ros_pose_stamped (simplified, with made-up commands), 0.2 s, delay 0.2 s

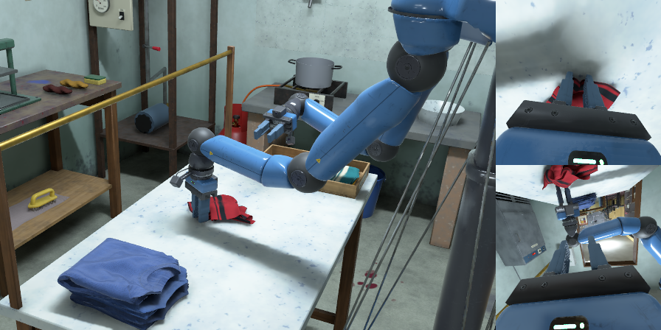R 514 -130 192, 17 96 -21, -98 17 0, 36. L 602 113 13, 1 0 -100, 85 -53 1, 23. Base. Camera -20 1340 759, 34 -86 -39, -92 -39 5
right_pose: {position: {x: 0.5141, y: -0.1301, z: 0.1917}, orientation: {x: -0.500, y: 0.597, z: 0.404, w: 0.479}}
right_gripper: {position: 0.0365}
left_pose: {position: {x: 0.6016, y: 0.1129, z: 0.0135}, orientation: {x: 0.874, y: 0.486, z: 0.002, w: 0.003}}
left_gripper: {position: 0.0227}
base: {forward: 0.0000, left: 0.0000, turn_left: 0.000}

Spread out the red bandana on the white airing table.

right_pose: {position: {x: 0.5151, y: -0.1297, z: 0.1912}, orientation: {x: -0.500, y: 0.598, z: 0.404, w: 0.479}}
left_pose: {position: {x: 0.5998, y: 0.1137, z: 0.0091}, orientation: {x: 0.874, y: 0.486, z: 0.004, w: -0.001}}
left_gripper: {position: 0.0177}
base: {forward: 0.0000, left: 0.0001, turn_left: 0.000}
